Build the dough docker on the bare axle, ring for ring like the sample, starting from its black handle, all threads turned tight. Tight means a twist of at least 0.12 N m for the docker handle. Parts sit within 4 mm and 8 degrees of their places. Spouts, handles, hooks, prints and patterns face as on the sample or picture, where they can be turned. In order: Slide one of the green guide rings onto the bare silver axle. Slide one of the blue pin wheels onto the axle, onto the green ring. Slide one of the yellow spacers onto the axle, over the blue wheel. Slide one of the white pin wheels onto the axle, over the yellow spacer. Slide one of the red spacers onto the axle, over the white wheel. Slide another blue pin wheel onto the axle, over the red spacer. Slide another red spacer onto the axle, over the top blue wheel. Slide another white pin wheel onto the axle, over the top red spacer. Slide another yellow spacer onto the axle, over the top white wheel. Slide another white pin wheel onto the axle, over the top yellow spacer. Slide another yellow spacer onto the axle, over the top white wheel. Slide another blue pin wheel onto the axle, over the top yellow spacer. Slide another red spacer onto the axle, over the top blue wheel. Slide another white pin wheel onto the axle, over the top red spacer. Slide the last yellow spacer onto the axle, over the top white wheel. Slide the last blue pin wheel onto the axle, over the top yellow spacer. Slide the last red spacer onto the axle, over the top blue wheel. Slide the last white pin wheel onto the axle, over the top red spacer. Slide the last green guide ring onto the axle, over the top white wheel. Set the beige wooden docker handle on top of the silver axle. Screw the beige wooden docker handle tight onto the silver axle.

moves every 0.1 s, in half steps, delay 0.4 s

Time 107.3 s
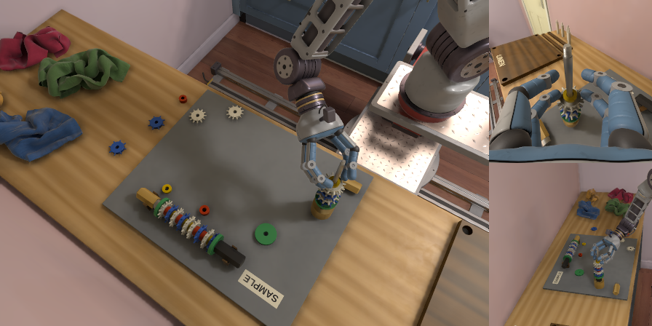C561 R547664325530542415406500466032t518476647i518525647m482525647r482475647e577557391

R442508568500512500500t500495500i500505500m500505500r500495500
R423522562500518500500t500493500i500507500m500507500r500493500
R413530555500524500500
R409530552500526500500
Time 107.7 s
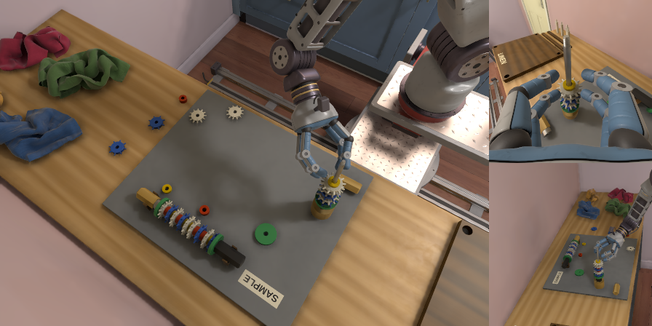C561 R543663333529542414405500468032t518476647i518525647m482525647r482475647e577557394

R407532552500526500500
R408534550500528500500
R410534550502528500500
R410532550502526500500
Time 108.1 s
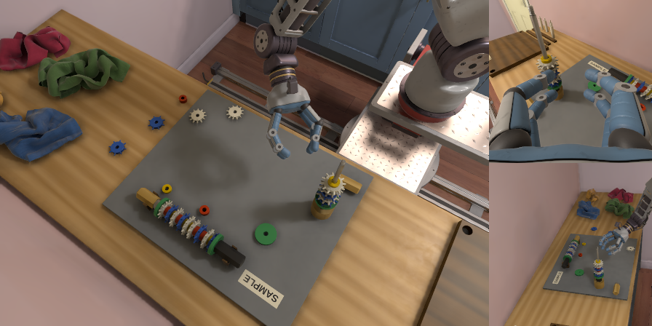C561 R526668346516542411402500482045t518469647i518531647m482531647r482469647e570561402

R408532550500526500500
R408532548500528500500
R410532548500528502500
R410532550500528502500
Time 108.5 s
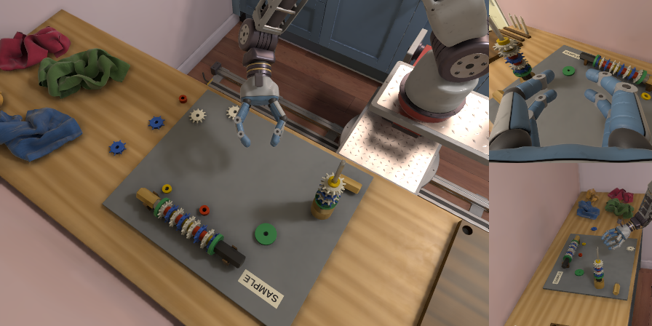C561 R503676358497542410400500504047t518468647i518532647m482532647r482468647e558570410

R408532550500526500500
R408532550500526500500
R410532548500528500500
R410532548502528500500
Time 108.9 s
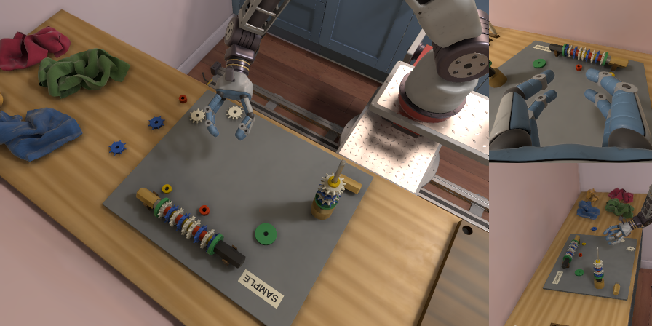C561 R485682367481542411402500521047t518468647i518532647m482532647r482468647e552577415

R408532550502528500500
R408532548500528502500
R410532548500528502500
R410530548500526500500
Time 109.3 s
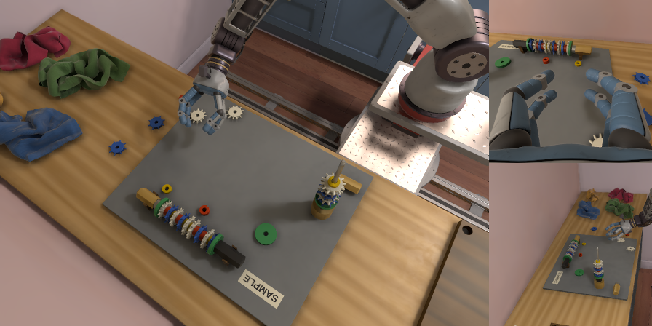C561 R464689378464542417408501540047t518468647i518532647m482532647r482468647e544586419

R417528544500524500500
R429524536500522500500
R451516525502516500500
R470510515501510502500
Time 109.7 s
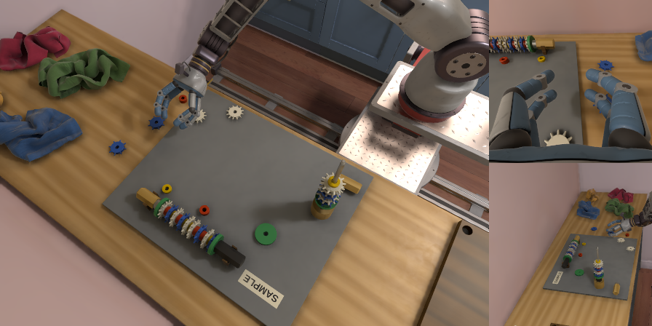C561 R444696389448542426418500557047t518468647i518532647m482532647r482468647e538597423

hold
R498502501500502500500
R500498500
hold
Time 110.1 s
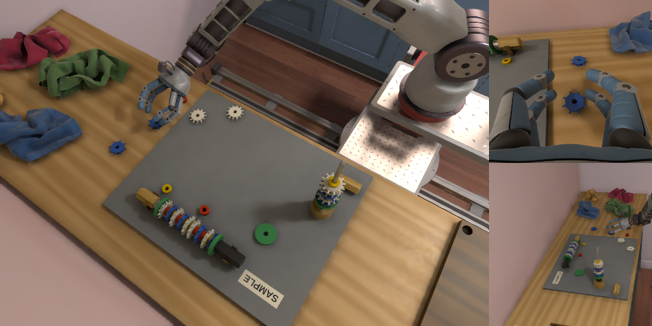C561 R430701397439543433426500568047t518468647i518532647m482532647r482468647e534606425

hold
R500508500
R500516500502502499500
R500528500503502497500
R500534500503502497500
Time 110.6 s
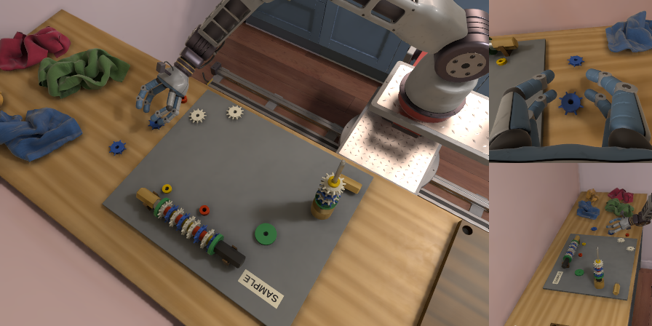C561 R429702397438542434427500569047t518468647i518532647m482532647r482468647e533607425

R500530500
R500518500
R500508500
hold
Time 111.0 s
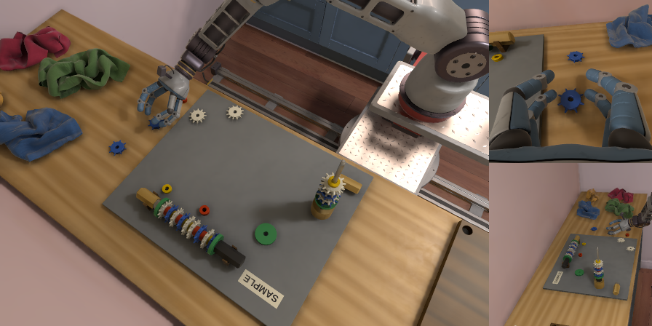C561 R429706397438544435428500569047t518468647i518532647m482532647r482468647e532609424

R500502500
hold
hold
hold
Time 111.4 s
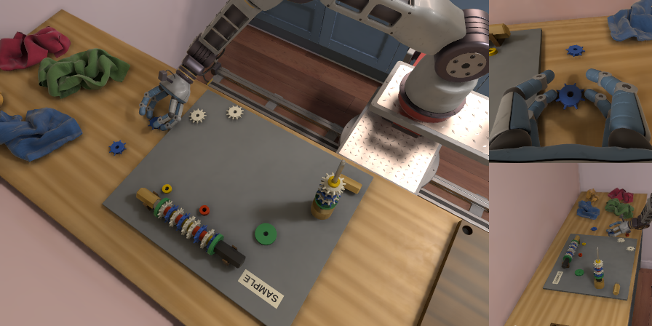C561 R429709397438545436428500570047t518468647i518532647m482531647r482468647e531611424

R500504500
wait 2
R500504500498500501500t500504500i500496500m500496500r500504500
R500504500497500503500t500507500i500493500m500493500r500507500
R500504502497500503500t500510500i500490500m500489500r500511500
Rt500511500i500489500m500488500r500512500
Rt500503499i500495499m500495499r500505499
Rt500501499i500496499m500495498r500506498
R500504498t500499499
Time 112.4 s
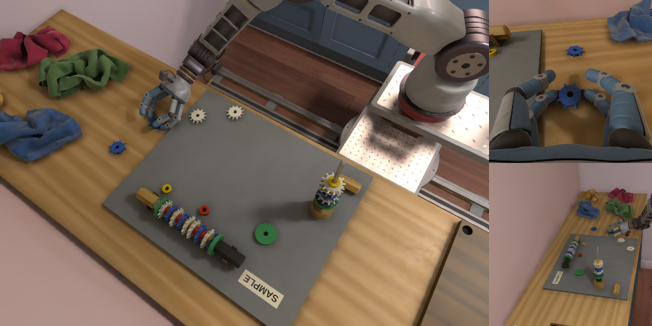C561 R429709397437543435428500570041t518472647i518529647m482530647r482470647e531612425

Ri500499499
R500500500r500506498
R500496500
R502488500
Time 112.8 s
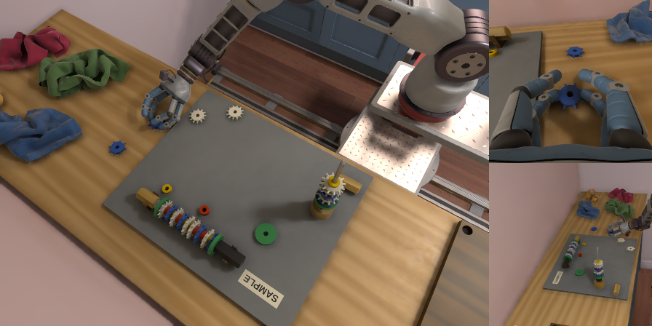C561 R429709398437542435428500570024t518479646i518520646m482524647r482473647e531613425

R502476499
R510458494500496500500
R522444487500492500500
R543442473500486500500
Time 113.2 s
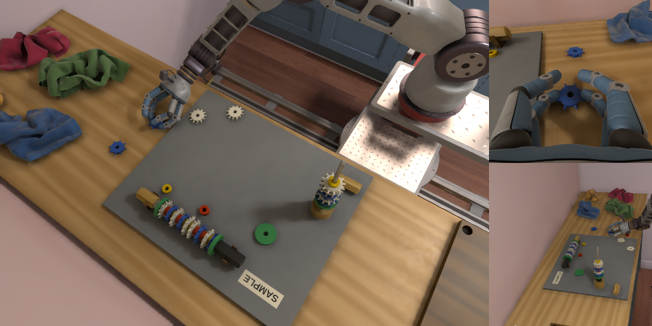C561 R429709397437542435428500570023t518479646i518519645m482525647r482474646e531612425

R565446460500478500500
R575448454500474500500
R577450453500472500500
R578452451500472500500
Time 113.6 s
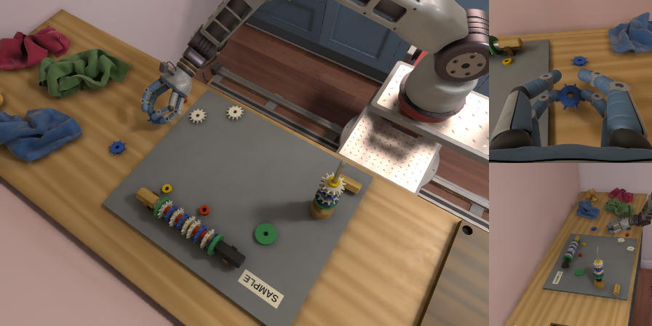C561 R433699395440542432426500567023t518479646i518519645m482525647r482474646e534605424

R578452449500472498500
R578452449500472498500
R578450451500472500500
R578450451500470500500
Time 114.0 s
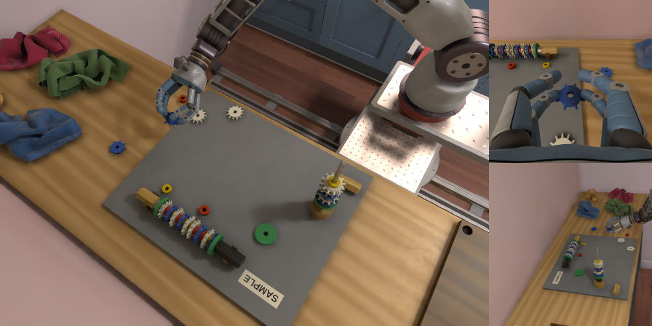C561 R449688385453542422414500552023t518479646i518519645m482525647r482474646e540593422

R578452451500470500500
R578452449500472500500
R580450451500472498500
R578450451500472498500
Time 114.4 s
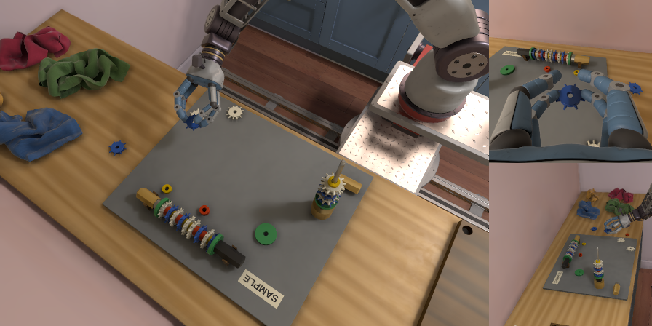C561 R467677374469542415406500534023t518479646i518519645m482525647r482474646e548581418

R576452450500472500500
R578452449500472500500
R578452451498472500500
R578450451498472500500
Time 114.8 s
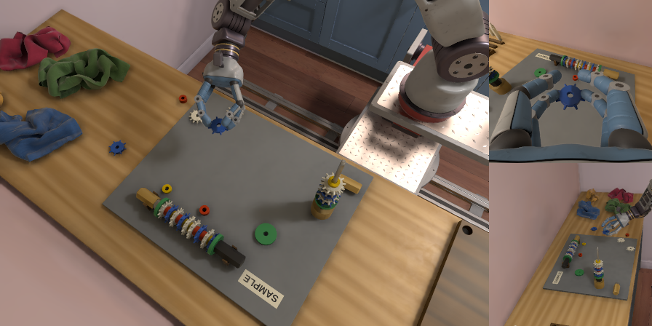C561 R484666363488543410401500513023t518479646i518519645m482525647r482474646e556572413

R578452451500472498500
R578452449500472500500
R578454449500472500500
R578454449500472500500
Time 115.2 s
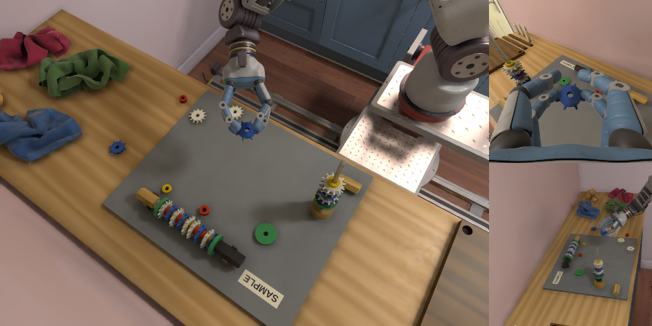C561 R502655352506542410400500493023t518479646i518519645m482525647r482474646e566564407

R580456449500472498500
R580460449500472498500
R578464449498472500500
R573476452498476500500
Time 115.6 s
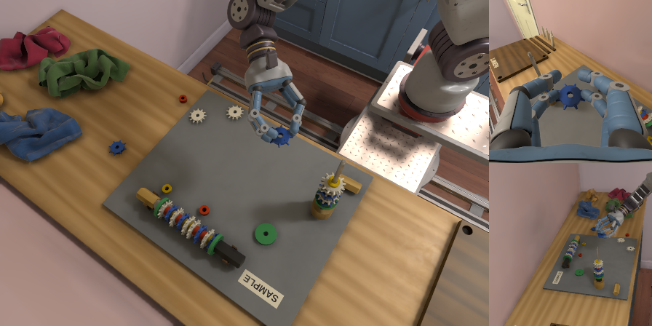C561 R520645341525543413404500473023t518479646i518519645m482525647r482474646e576557401

R563486460500480500500
R544494471500484500500
R527500484500490500500
R512504493
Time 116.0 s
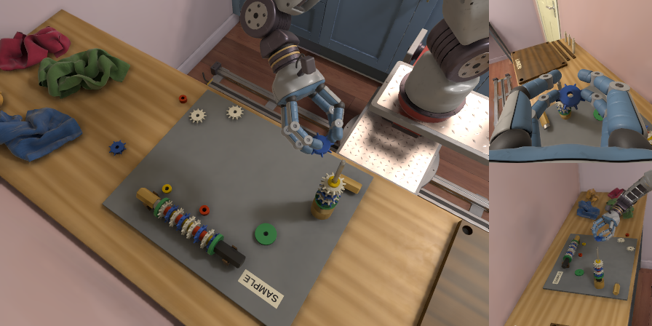C561 R540636329543542421412500452023t518479646i518519645m482525647r482474646e587552395

hold
hold
hold
hold
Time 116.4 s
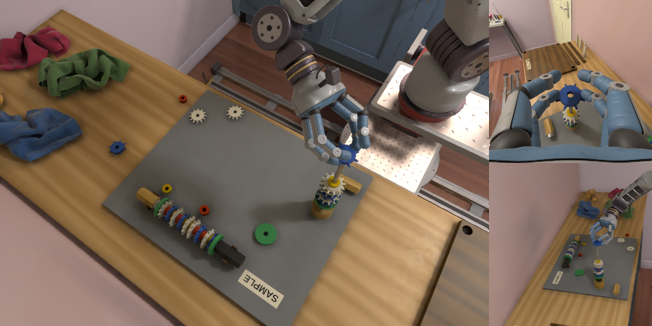C561 R547636325550543424416500445023t518479646i518519645m482525647r482474646e589552393

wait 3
R500508500
R499518498
R499528498
R500534500
R500538500
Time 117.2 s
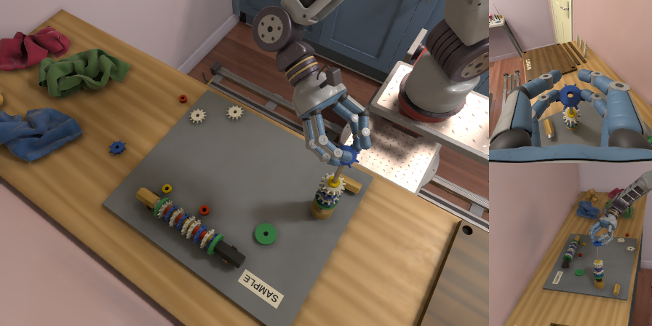C561 R547636325550543424416500445023t518479646i518519645m482525647r482474646e588552393

R500542500
R500554500
R500566500
R500562498
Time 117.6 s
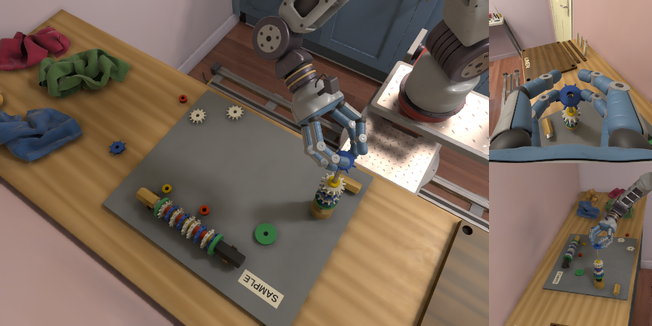C561 R547641325550542424416500445023t518479646i518519645m482525647r482474646e585553392

R500548498i500501500
R500534500500500500500t500496500i500505500m500499499r500502499
R500522500t500489501i500512501m500506500r500495500
R500512500t500485501i500516501m500511500r500490500
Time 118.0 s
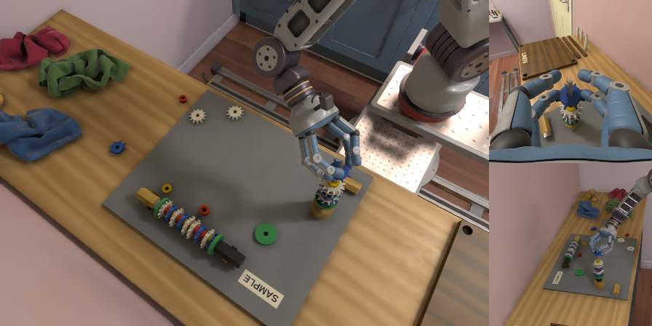C561 R547653325550542424416500445023t518479646i518519645m482525647r482474646e578557390

Ri500514501m500512500r500490500
Rm500508500
hold
Rt500499500m500501500
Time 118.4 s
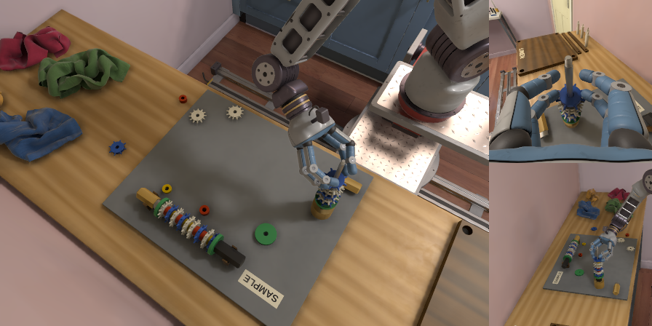C561 R547661325550542424416500445031t518475646i518523645m482526646r482473646e573560388

hold
R500498502
R493498511
R485496521
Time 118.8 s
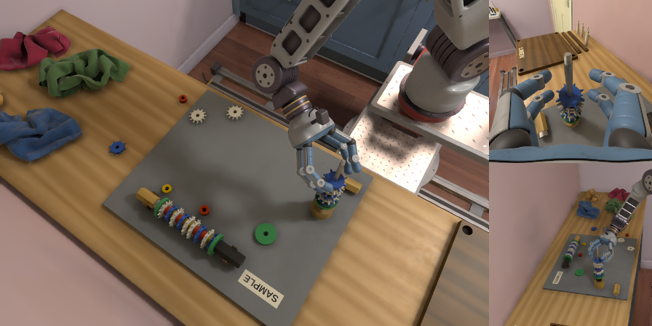C561 R547662325550542424416500445056t518464647i518537646m482537646r482463646e572561388

R468496538500504500500
R451500548500508500500t500502500i500498500m500498500r500501500
R430518535500518500500t500505500i500495500m500495500r500505500
R417536511500530500500t500509500i500492500m500491500r500508500
R413546495500538500500t500507500i500489500m500489500r500511500
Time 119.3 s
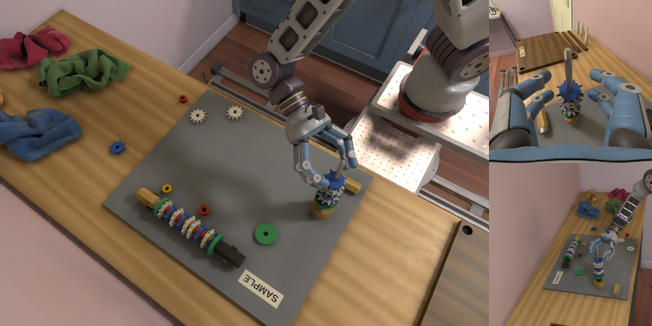C561 R545661328550542424416500445057t518464647i518537646m482537646r482463646e572561389

R414548490500540500500t500505500i500495500m500495500r500504500
R413550485500540502500t500504500i500495500m500495500r500504500
R413550485500540502500i500498500
R415550486500540500500t500507498i500491498m500491498r500509498
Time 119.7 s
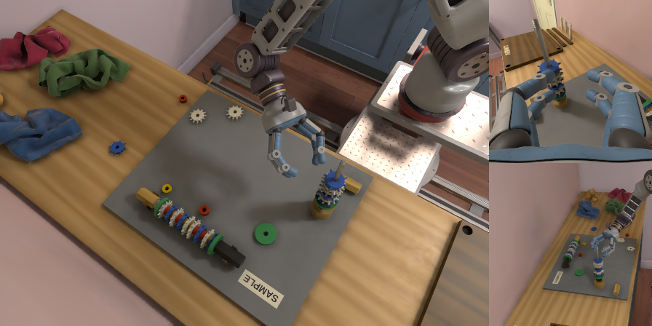C561 R528666333536542417408500460045t518470647i518532646m482531647r482468646e565564394

R415548486500540500500t500501500i500499500m500499500r500502500
R413548485500540502500
R413550485500540502500r500498501
R415550486500540500500
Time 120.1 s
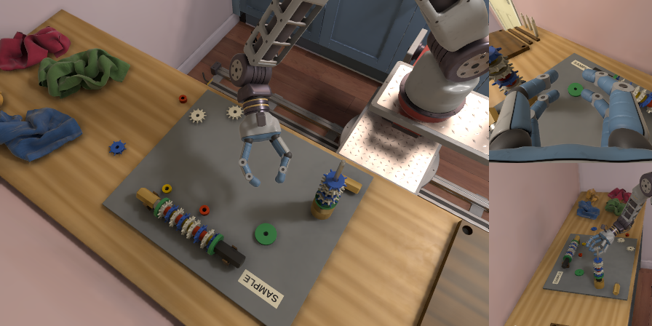C561 R509677330511542410401500488034t518475647i518526646m482525646r482473646e557572394

R417548484500540500500
R423542486500536500500
R435536488500532500500
R455526491500524502500
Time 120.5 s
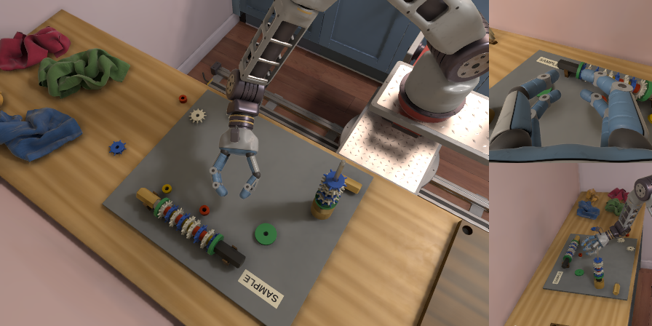C561 R489688327485542411401500517032t518476647i518524646m482524646r482475646e549580392

R473516493500514502500
R486506497
R497502497502502500500
hold
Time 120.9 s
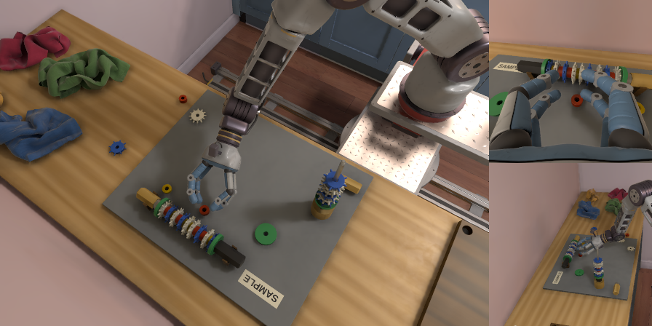C561 R473698325462542417409501542033t518476647i518525646m482524646r482475646e543589386

hold
R500500500
hold
hold
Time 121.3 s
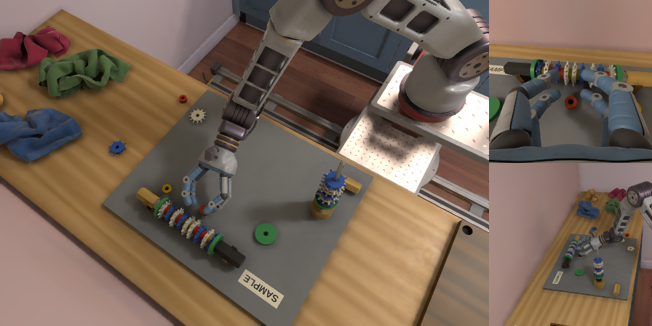C561 R471698324460543419410500544033t518476647i518525646m482524646r482475646e543590386

R500508500
R500518502502500499500
R500528502
R500532502502502499500
R500530500502502499500
R500520500
hold
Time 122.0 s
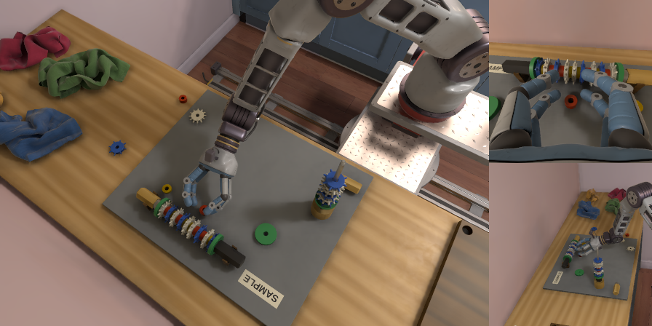C561 R471701325460544419410500544033t518476647i518525646m482524646r482475646e541591385

hold
hold
R502504500
hold
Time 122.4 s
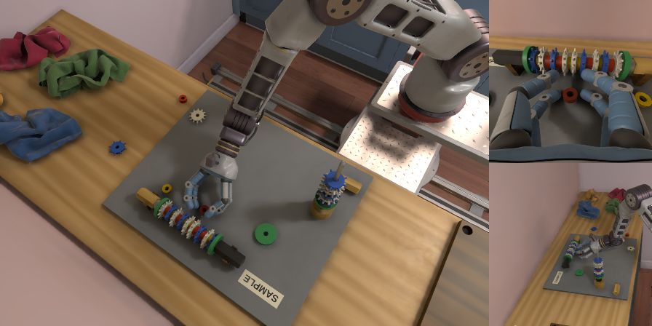C561 R471706325460545420411500545033t518476647i518525646m482524646r482475646e540594385

R500504500
Rr500500501
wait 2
R500504500498500501500t500504500i500497500m500497500r500503500
R501504502495500503500t500507500i500494500m500493500r500506500
Rt500510500i500491500m500490500r500509500
Rt500511500i500489500m500488500r500513500
R498504500t500505500i500491500m500495500r500513499
Rt500504500i500496500m500495500r500508499
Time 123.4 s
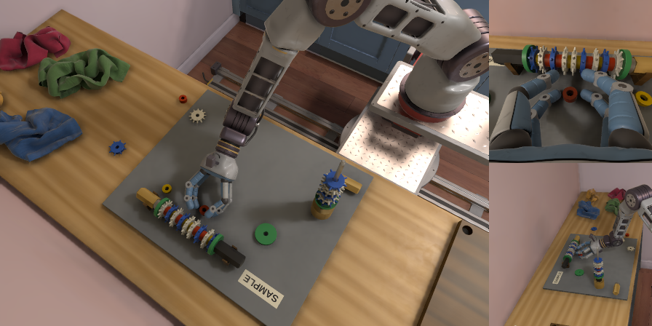C561 R471706325460543419411500545030t518477647i518524646m482524647r482476647e539595385

Rt500501499m500497498r500507497
R498504500t500503499i500498499m500494498r500509497
R498500500
R498496500r500510497
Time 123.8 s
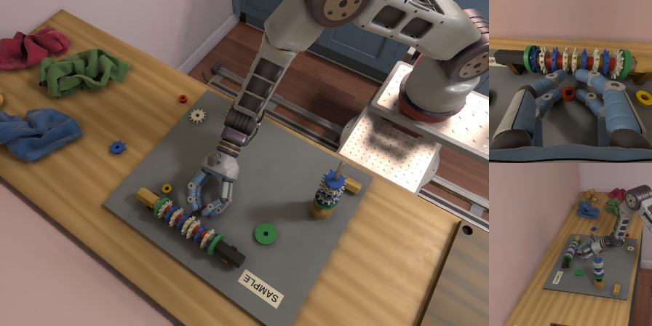C561 R472706325460542419410501545010t518488647i518514646m482515647r482478649e539595385

R498488500
R502474500
R510454500500496500500
R520434501500492500500
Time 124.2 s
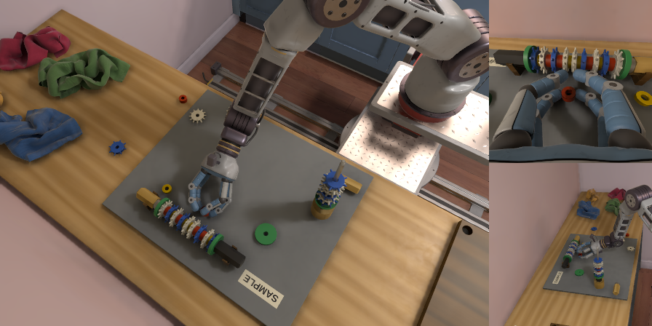C561 R471706325460542419411501545005t518490646i518511646m482515647r482479648e539595385

R541422500500486500500
R562418500500480500500
R570418500500476500500
R572418501500474500500
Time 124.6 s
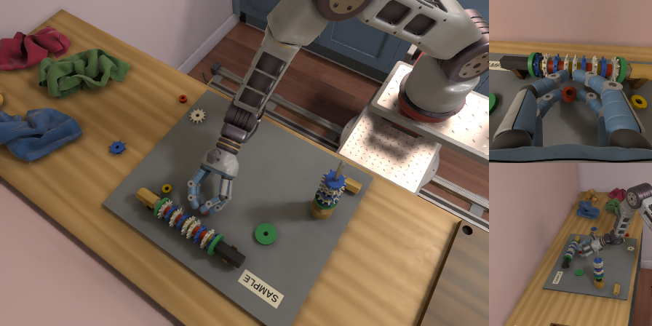C561 R472701325460542419410500544004t518491646i518511646m482516647r482480647e542591386

R574418501500474500500
R574418501500474500500
R574420499500474498500
R574420499500472498500
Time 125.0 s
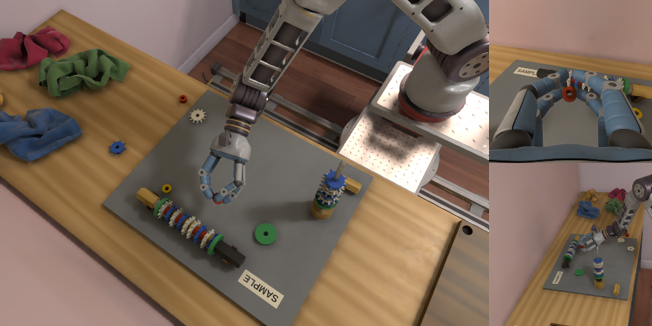C561 R484683325471542414405500532004t518491646i518511645m482516647r482480647e553577389

R576420500500472500500
R578422500500474500500
R582424499500472500500
R582430499500472500500
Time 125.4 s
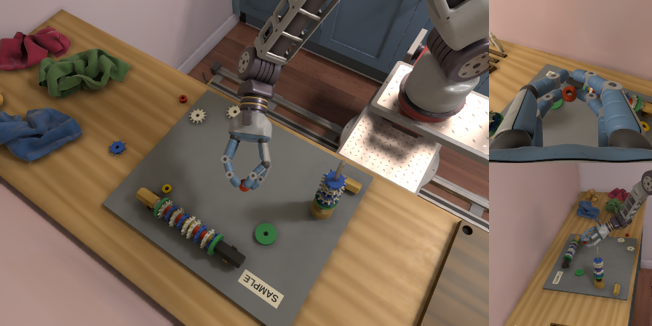C561 R500665325488542410401500514004t518491646i518511645m482516647r482480647e566564392

R587438498500472498500
R593446500500472498500
R589464499500474500500
R579482498498478500500
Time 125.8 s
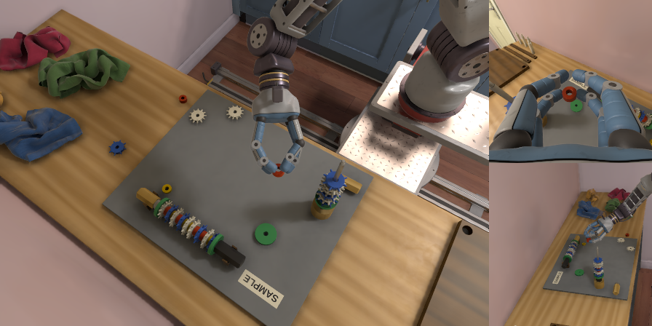C561 R518648325505543410400500494004t518491646i518511645m482516647r482480647e581555395

R556498499498484500500
R535502500500490500500
hold
R504502499
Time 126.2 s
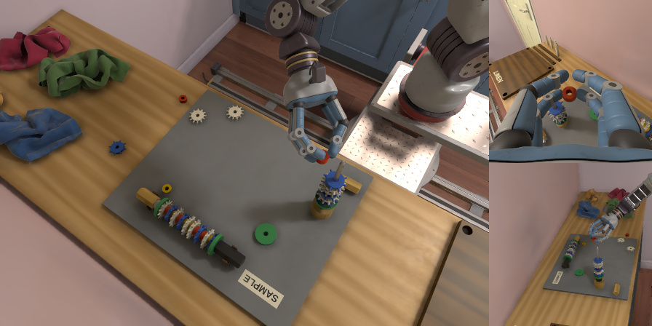C561 R540636325525543413404500473004t518491646i518511645m482516647r482480647e597548396

R500502500
hold
hold
R498508500
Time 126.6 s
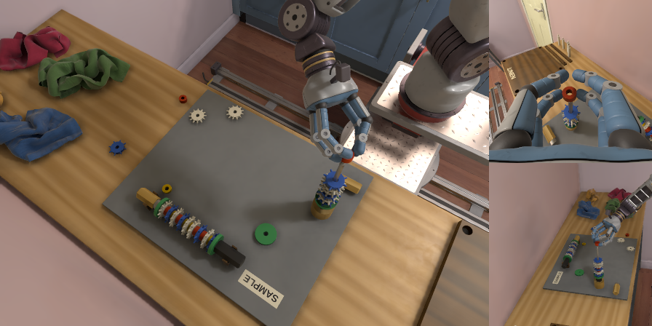C561 R547636325530543414406500467004t518491646i518511645m482516647r482480647e598548396

R496518499
R498526500
R500530502
R500534502
R498540500
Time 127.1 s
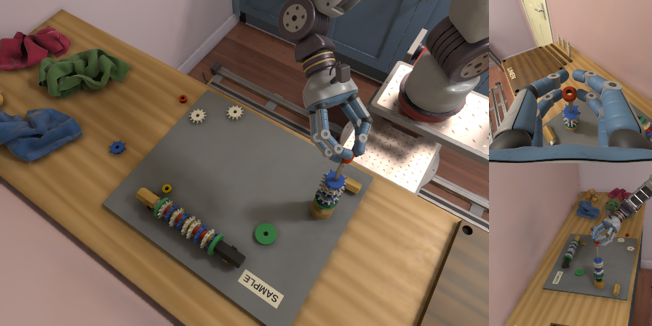C561 R547637325530542415406500467004t518491646i518511645m482516647r482480647e598548396

R500548498
R500558500
R500552500
R500542500
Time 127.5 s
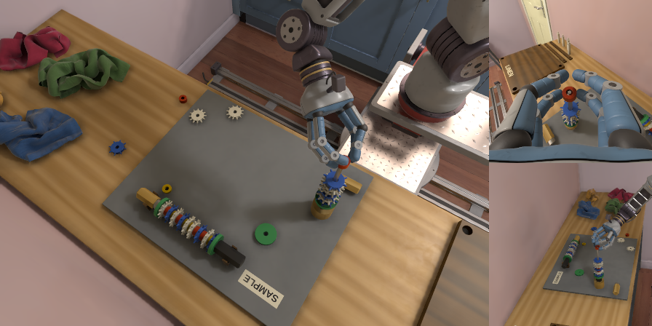C561 R546643325530542415406500467004t518491646i518511645m482516647r482480647e593550395

R500530500500500500500t500496500i500503500m500497498r500505498
R500522500t500490501i500509501m500504499r500499499
Rt500486501i500513501m500508499r500496499
R500502500t500488501i500511501m500508500r500495500
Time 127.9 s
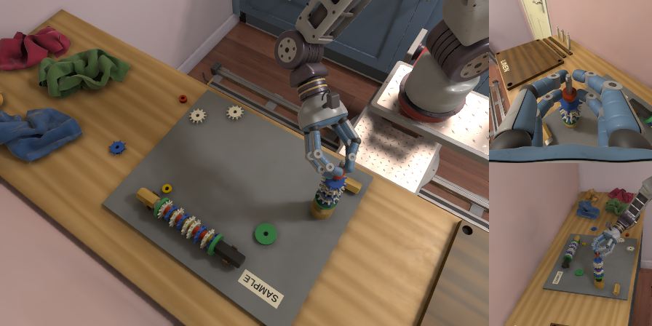C561 R546655325530542415406500467004t518491646i518511645m482516647r482480647e585553393

hold
Rr500498500
Rm500501500
Ri500501500
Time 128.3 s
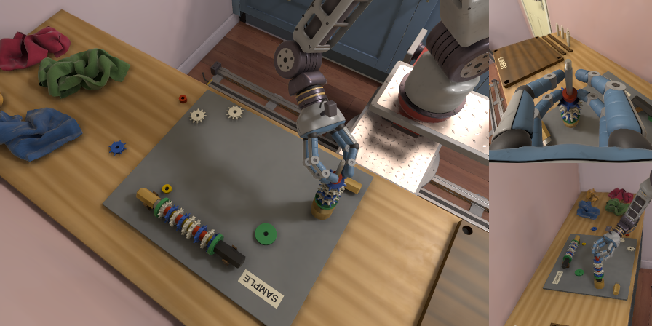C561 R547659325530542414406500467019t518482647i518517646m482519646r482479647e581555392

R500500502
R498498510
R492496523
R483496545
R472498565500502500500t500499500i500501500m500501500r500498500
R459512577500504500500t500495500i500505500m500505500r500495500
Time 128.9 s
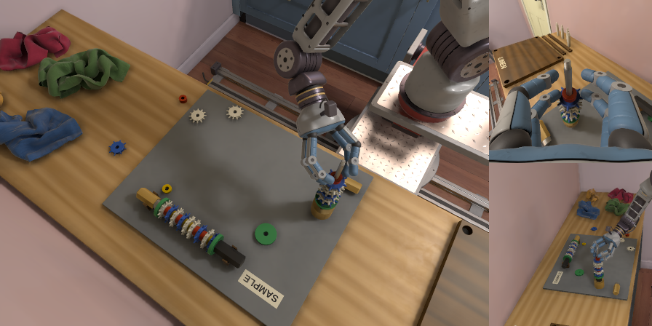C561 R546659325530542415406500467033t518475647i518524647m482525647r482476647e581555392

R448530580500508500500t500492500i500508500m500508500r500492500
R441542581500510500500
R442544579500510500500
R440548576502510500500
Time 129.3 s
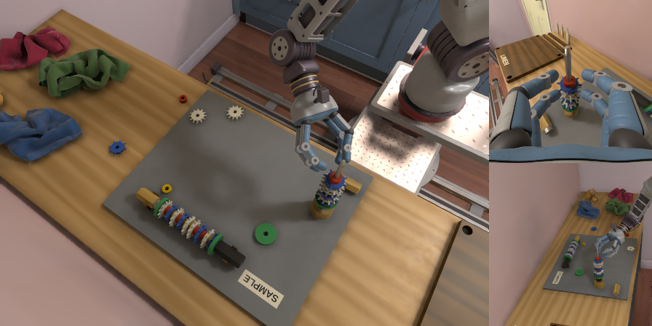C561 R542659336529542414405500468034t518475647i518525647m482525647r482475647e578556399

R440548576502512500500
R440546576500512500500
R440546576500512500500
R440548576502512500500
